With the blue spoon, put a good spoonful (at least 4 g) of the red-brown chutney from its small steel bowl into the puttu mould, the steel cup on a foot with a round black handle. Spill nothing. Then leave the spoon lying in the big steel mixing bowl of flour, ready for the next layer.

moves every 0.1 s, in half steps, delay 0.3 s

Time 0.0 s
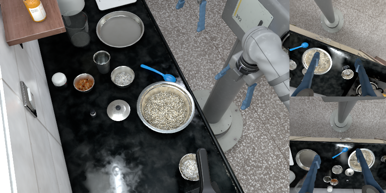C562 R546692442500600500552500415124e512647516 L577702365500600500552500415124e628668306

hold
R497502500500502500500 L492502503500496500500
R491506497500508500500 L478504506500488500500e485490505
R481516493501516499500 L448508514501474499500e458490512
R470530488501528496460 L414514520501456499460
R460542484503536491460 L380520530504440496460
R453552480505544486460 L357526537506428494460
R450556480507546481460 L344530542511422491482
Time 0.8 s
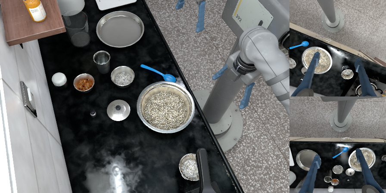C562 R544693441500600500548500412119e511648515 L573702366500600500558500419119e622667307

R450562480507546476460 L337534543515420493500
R454564481506544473460 L333538545520418494500e383558559
R457566481504542470470 L331542546522420494500e393568563
R457566481503540467500 L333544548527420495500e401578566
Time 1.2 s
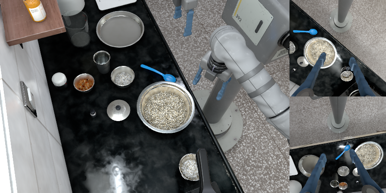C562 R538701438508600502527500404077e509655515 L552706371504600505584499446084e603670314

R460568481501538465500 L334546546530422498500e412582569
R460568481499536463500 L334548546534422502500
R463570481496536463500 L333550545536422506500
R464570482495536462500 L333554545538424509500
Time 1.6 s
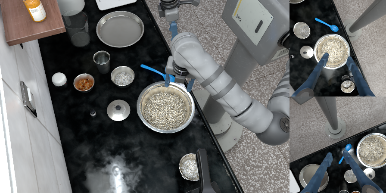C562 R532710435523597502507500400036e507663516 L529711377504599516598499480066e590677322

R464572482495536462500 L333556545537424513500
R466574484492534462500 L334562546537424516500e459608577
R467576482489534462500 L336566545537424522500e468614583
R467580482486534462500 L337572543535426525500e476612583
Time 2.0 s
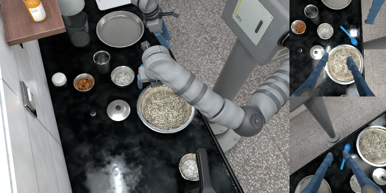C562 R525722432544590494485500401036e505679519 L501720385491593535597499525066e577694336

R467586482486534462500 L338576542532426528500e485602580
R470590482486534465500 L347582539528430529500e489586572
R473594485487532471500 L357588537522434526500e493568565
R478588488488528478500 L378586533516442524500e490550560
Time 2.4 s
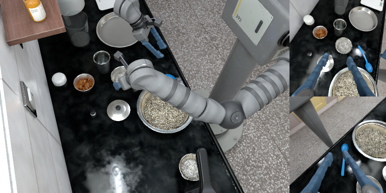C562 R520732430558580482470500405036e506689522 L478728392471585544582499557066e572706345

R483578492491522486500 L402582528509454517500e488530553
R491562495496516493500 L430568521505468513500e490518540
R496544496 L454550514502480507500
R499528499 L473532508
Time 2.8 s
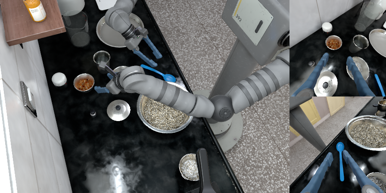C562 R516746427566567466454500411036e509703525 L456742398446575539558499581066e570716356

L487516502500494503500
hold
hold
R500500500
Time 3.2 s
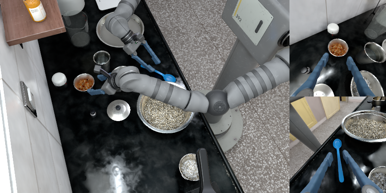C562 R515754427566564461448500414036e511708526 L447751401438571533546499589066e568718362

hold
L500500500
R500504500
R500510500
R501518499
R501524499
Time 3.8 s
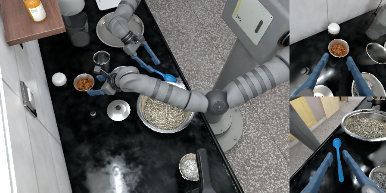C562 R515755427566564460448500414036e511708527 L446752401437571532545500589066e568719363

R501528499
R500528500
R500524500
R500518500
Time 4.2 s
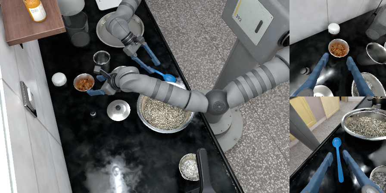C562 R515757426566564460448500414036e511709526 L446752401437571532545500589066e568719363

hold
hold
hold
R500500500500500500471
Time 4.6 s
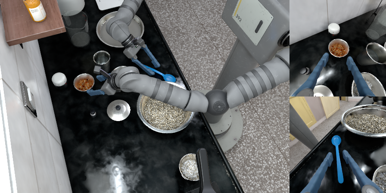C562 R515761426566564460448500414036e511711526 L446752401437571532545500589066e568719363

hold
R500500500
hold
hold
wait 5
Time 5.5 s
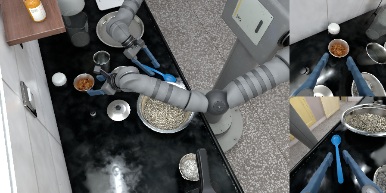C562 R515761426566564460448500414036e512711526 L446752401437571532545500589066e568719363

hold
hold
R497484500 L497510503
R492464503499502501500 L493520504
R473432508496506504500 L487532507502500504500
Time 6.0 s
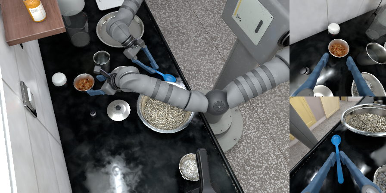C562 R515761426566564460448500414011e512711526 L446752401437571532545500589066e568719363

R449406515492512512500 L482540510503500506500
R421392524486520520500 L478540512503500508500
R399390533482528530500 L475536512
R381398538481534540500 L475526515503500506500
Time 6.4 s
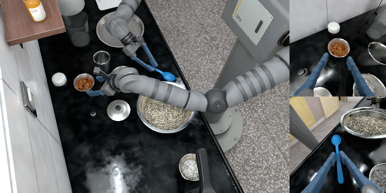C562 R513756427564565459447499415011e511709527 L445755402436570532545500589066e568719364

R371406540481536549500 L476516516
R359416537484536554500 L479508516
R354424535489536558500 L482504519
R347434530493536562500 L484502523
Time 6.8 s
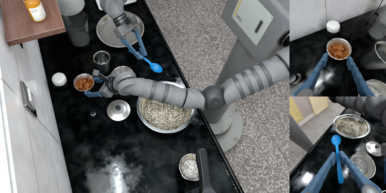C562 R498739432546570445437482424011e512702536 L441760404434568533545500589066e567721369

R344442528497534564500 L484502526
R339454521503530566500 L485500524
R336464515507526568500 L485500524
R333478504514522569500 L485500524
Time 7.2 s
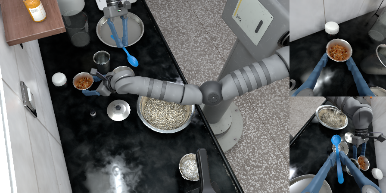C562 R472727437508575435434455440011e515694547 L438761407434567534545500589066e564718374

R333492495519518567500 L486500523
R337514483524514565500 L488500522
R348532474525508557500 L491500519
R375548466525504546500 L492500514
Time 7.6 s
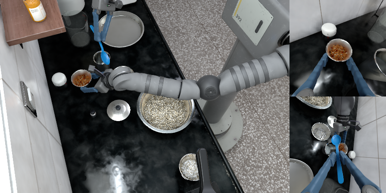C562 R450723439477575438444438445011e514692546 L436761410434567534545500589066e563716377

R403556465523500536500 L495500509
R437554470518498525500
R461544477512498517500
R480530486
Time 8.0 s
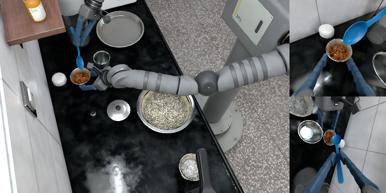C562 R427726435453572449461431439011e510692535 L435761413434567534545500589066e561714381

hold
hold
hold
hold
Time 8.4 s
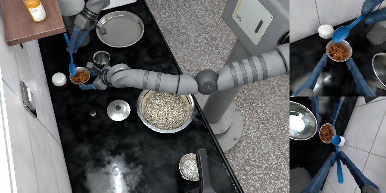C562 R421733432447571453467432434011e508694528 L434761413434567534545500589066e561714382

hold
R501516499
R501530499501502501500
R501546499
R501550499
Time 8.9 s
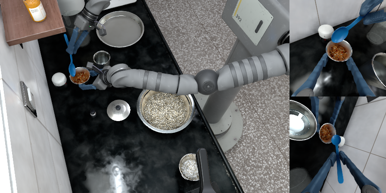C562 R421733432447571453468432434011e508694527 L434761413434567534545500589066e561714382

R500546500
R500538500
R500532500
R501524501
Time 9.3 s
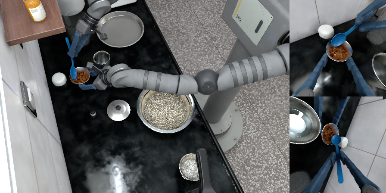C562 R421740431446571454467432434011e508697527 L434761413434567534545500589066e561714382

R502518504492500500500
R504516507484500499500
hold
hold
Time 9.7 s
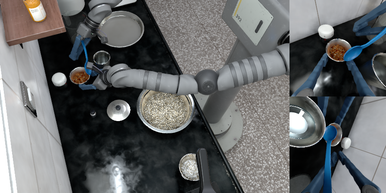C562 R421744431446571454468432434004e508699527 L434761413434567534545500589066e561714382

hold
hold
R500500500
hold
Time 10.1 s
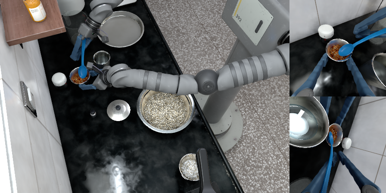C562 R421746432447568450467428438004e510702529 L434761413434567534545500589066e561714382

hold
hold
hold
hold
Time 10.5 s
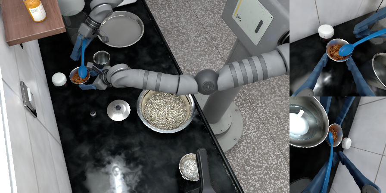C562 R421746432446568449467428439004e510702530 L434761413434567534545500589066e561714382

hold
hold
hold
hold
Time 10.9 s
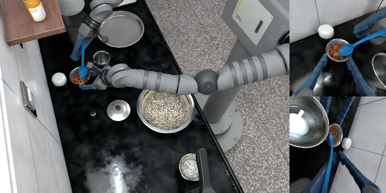C562 R421746432447568449467428439004e510702530 L434761413434567534545500589066e561714382

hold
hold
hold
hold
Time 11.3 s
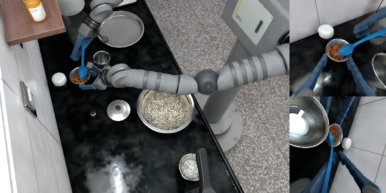C562 R421746432447568449467428439004e510702530 L434761413434567534545500589066e561714382

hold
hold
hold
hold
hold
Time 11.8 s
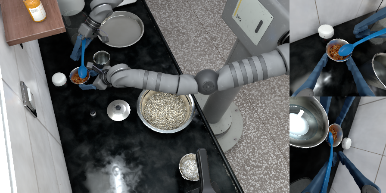C562 R421746432446568449467428439004e510702530 L434761413434567534545500589066e561714382

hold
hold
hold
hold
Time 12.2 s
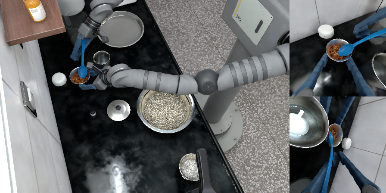C562 R421746432446568449467428439004e510702530 L434761413434567534545500589066e561714382

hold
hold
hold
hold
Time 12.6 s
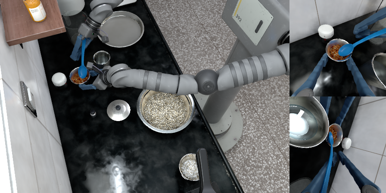C562 R421746432446568449467428439004e510702530 L434761413434567534545500589066e561714382

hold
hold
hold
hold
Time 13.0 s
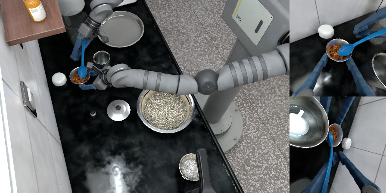C562 R421746432446568449467428439004e510702530 L434761413434567534545500589066e561714382

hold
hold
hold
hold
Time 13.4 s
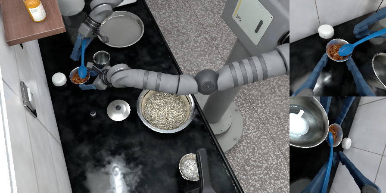C562 R421746432446568449467428439004e510702530 L434761413434567534545500589066e561714382

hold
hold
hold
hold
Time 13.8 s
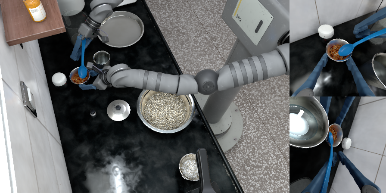C562 R421746432446568449467428439004e510702530 L434761413434567534545500589066e561714382

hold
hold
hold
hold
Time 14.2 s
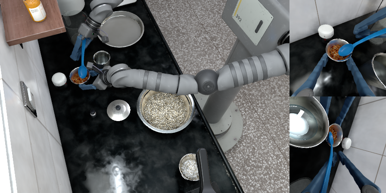C562 R421746432446568449467428439004e510702530 L434761413434567534545500589066e561714382

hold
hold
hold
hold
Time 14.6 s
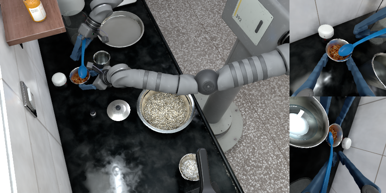C562 R421746432446568449467428439004e510702530 L434761413434567534545500589066e561714382

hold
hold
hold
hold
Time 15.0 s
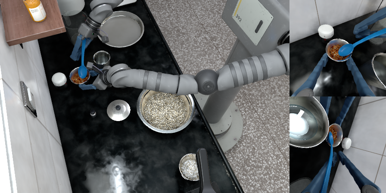C562 R421746432447568449467428439004e510702530 L434761413434567534545500589066e561714382

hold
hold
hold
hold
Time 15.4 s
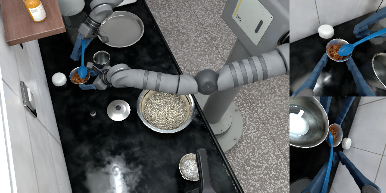C562 R421746432446568449467428439004e510702530 L434761413434567534545500589066e561714382

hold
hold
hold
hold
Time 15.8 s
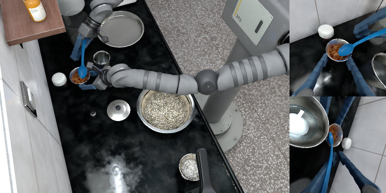C562 R421746432446568449467428439004e510702530 L434761413434567534545500589066e561714382

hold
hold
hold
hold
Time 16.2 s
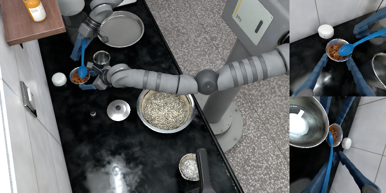C562 R421746432446568449467428439004e510702530 L434761413434567534545500589066e561714382

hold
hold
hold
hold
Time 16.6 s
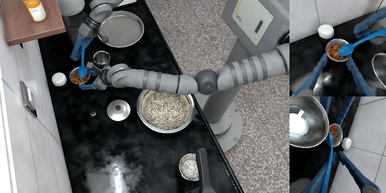C562 R421746432446568449467428439004e510702530 L434761413434567534545500589066e561714382

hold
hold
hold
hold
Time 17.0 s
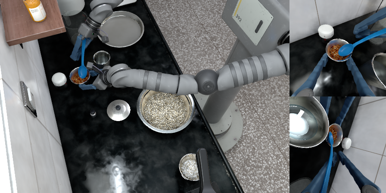C562 R421746432446568449467428439004e510702530 L434761413434567534545500589066e561714382

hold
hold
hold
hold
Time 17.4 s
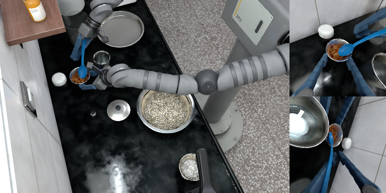C562 R421746432446568449467428439004e510702530 L434761413434567534545500589066e561714382

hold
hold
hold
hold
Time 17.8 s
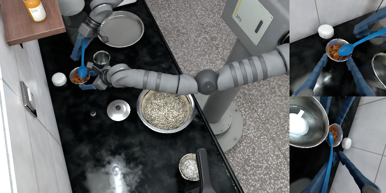C562 R421746432446568449467428439004e510702530 L434761413434567534545500589066e561714382

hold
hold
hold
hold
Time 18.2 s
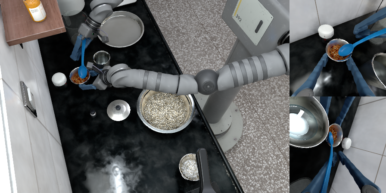C562 R421746432447568449467428439004e510702530 L434761413434567534545500589066e561714382

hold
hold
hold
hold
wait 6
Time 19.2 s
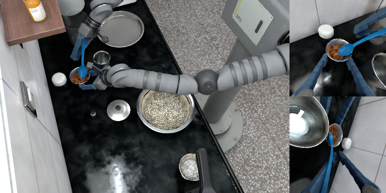C562 R421746432446568449467428439004e510702530 L434761413434567534545500589066e561714382

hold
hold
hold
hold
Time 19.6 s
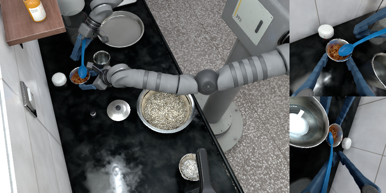C562 R421746432446568449467428439004e510702530 L434761413434567534545500589066e561714382

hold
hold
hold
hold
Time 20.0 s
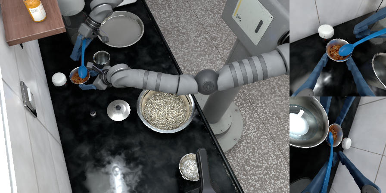C562 R421746432446568449467428439004e510702530 L434761413434567534545500589066e561714382

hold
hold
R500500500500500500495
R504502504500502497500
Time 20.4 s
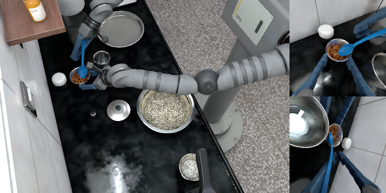C562 R421746432446568449467428439004e510702530 L434761413434567534545500589066e561714382

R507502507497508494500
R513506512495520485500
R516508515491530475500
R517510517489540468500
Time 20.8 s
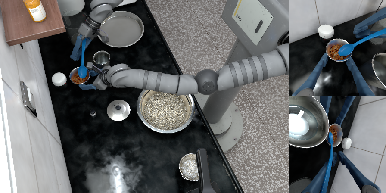C562 R422746432447568450467428439001e510702530 L434761413434567534545500589066e561714382

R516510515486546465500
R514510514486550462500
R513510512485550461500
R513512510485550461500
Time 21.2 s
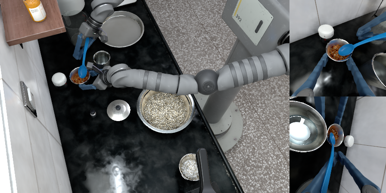C562 R424748435448573456446432451000e510702530 L434761413434567534545500589066e561714382

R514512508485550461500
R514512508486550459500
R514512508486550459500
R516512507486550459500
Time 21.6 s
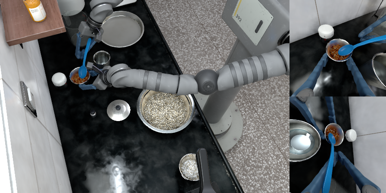C562 R426749437453579462425441471000e509701527 L434761413434567534545500589066e561714382

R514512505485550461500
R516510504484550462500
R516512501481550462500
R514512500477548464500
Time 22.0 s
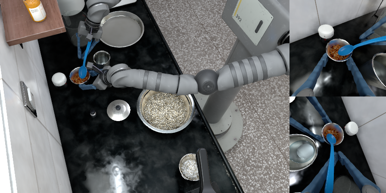C562 R428751438461586467409458497000e508700523 L434761413434567534545500589066e561714382

R513514498471546467500
R511516494463540475500
R510520493454532487500
R507522490446524501500
